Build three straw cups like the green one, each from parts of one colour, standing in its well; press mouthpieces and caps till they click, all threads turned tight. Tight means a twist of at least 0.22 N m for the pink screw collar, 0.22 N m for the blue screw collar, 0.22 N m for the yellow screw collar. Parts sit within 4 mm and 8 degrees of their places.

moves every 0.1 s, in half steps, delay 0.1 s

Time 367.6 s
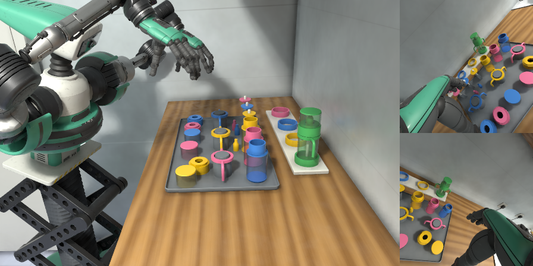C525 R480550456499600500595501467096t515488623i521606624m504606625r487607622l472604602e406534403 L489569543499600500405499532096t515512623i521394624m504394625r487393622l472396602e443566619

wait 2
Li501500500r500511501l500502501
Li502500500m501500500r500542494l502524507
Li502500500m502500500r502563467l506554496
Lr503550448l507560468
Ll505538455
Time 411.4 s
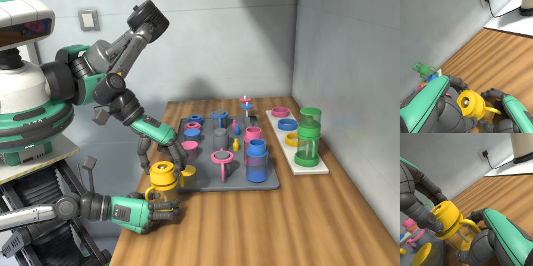C525 R471621421561534571576500435050t515513624i523578625m506578624r490540561l479539556e341604382 L472599422501600500402500521053t514486624i525418625m507418625r489457556l478458551e460523505

L496504501498604501500e530532591
Rm500480494r500501497l500501498 L496504501500602500500
Rt504543487i499480496l500501498 L497504503500596500500
Rt504541488m499481494 L499504503500590500500
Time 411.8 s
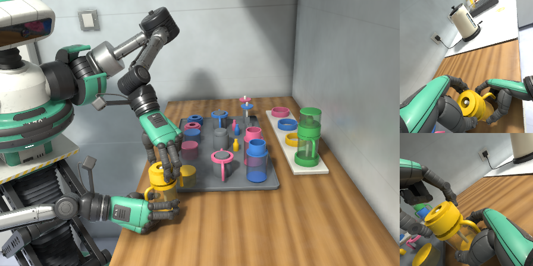C525 R471621421561534571576500435050t515512625i523577625m507578625r490540558l479540553e341604382 L471599422501600501443500582053t515486624i525418625m506418625r490457556l478458551e466529523

Rt503540489i498482496m499482495r499501499l500501499 L501504502498588501500e522562529
Rt503538490m499483495l500501499 L501504502499586503500e523570513
Rt503537491i498483497m499484496r500501499 L501504502501586502500
Rr500501499l500501499 L501504502500590500500t506458487
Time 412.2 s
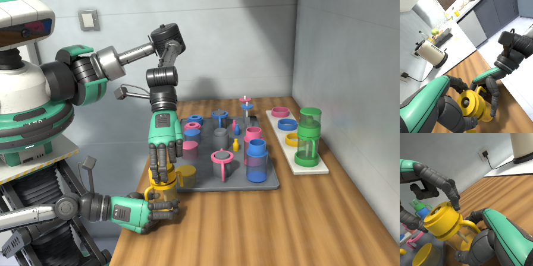C525 R471621421561534571576500435051t514512624i524577625m507578625r490541557l478541552e341604382 L471599423500600500503500600053t515486624i525419625m506419625r490457556l478458551e471541530

Rt504538490m499483495 L499504503500594500500
Rr500502499 L499506503500598500500
L498506501501602502500e502526422
L498506501501604502500
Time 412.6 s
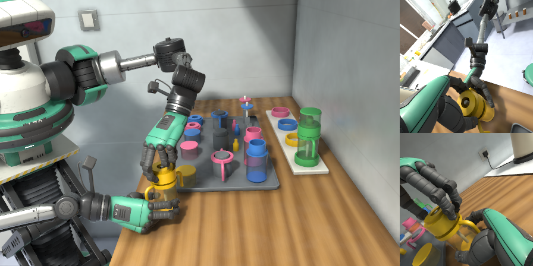C525 R471621421561534571576499435051t514512624i524577625m506578625r490543556l478542551e341604382 L472599423501600500566499575053t516487624i525419625m506419625r490457556l478458551e473551522

L498506501501604502500
L499506503502604499500e476510394
L498508501502600499500
L496508501503586501500
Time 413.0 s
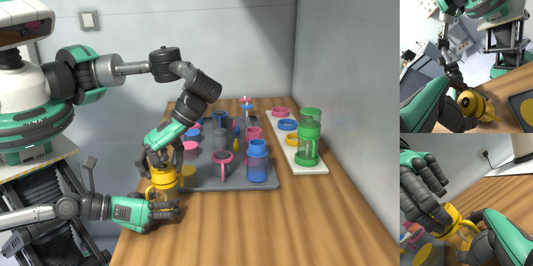C525 R471621421561534571576499435051t515512624i524577625m506578625r490543556l478542551e341604382 L472599423501600499600499509053t516487624i524419625m506419625r490457556l478458551e471554502

L499508503503568501500e470500434
L499506503503540501500i497520497m499521494
L499506503t505458488i497519497
hold
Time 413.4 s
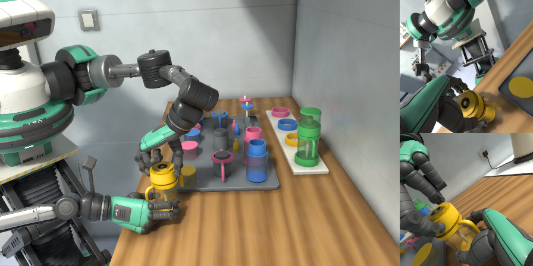C525 R471621421561534571576500435051t515512624i524577625m506578625r490543556l478542551e341604382 L472599422500600500595500470053t516488624i524419625m505420625r490457556l478458551e465554488

hold
L499502503
L499500503t503467493i499515498m501516496
L499500503t501488499i499505500m500506499
Lt500501500i500499500m500499500
Lt500501500
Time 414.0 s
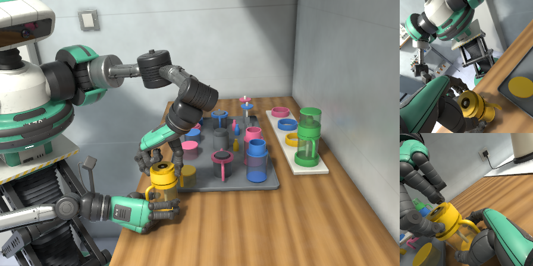C525 R471621421561534572576500435051t515512624i524577625m506578625r490543556l478542551e341604382 L472599423500600500595500470054t516489624i524419625m505420625r490457556l478458551e465554487

Lt500501500i500498500m500498500
Li500497500m500497500
Lt501504499i500494500m500494500r500501501l500501501
Lt500504500m501495500r500501502
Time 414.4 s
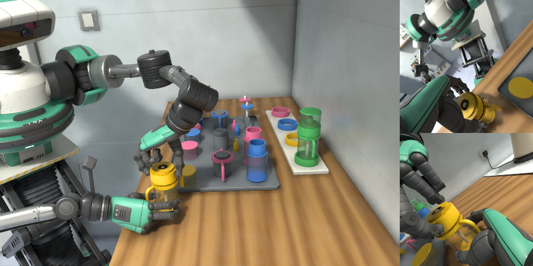C525 R471621421561534571576500435051t515512624i524578625m506578625r490543556l478542551e341604382 L472599423500600500595500469060t516492624i523417626m505418625r490457556l478458551e465554487

L500498500500496500500i500496500r500502506l501502505
Rt504539489i498481496 L500498500500476500500m501497500r500501504l501501504
L499498498500450500500r500501507
L499498498500424500500t500499500l501501503e530498574
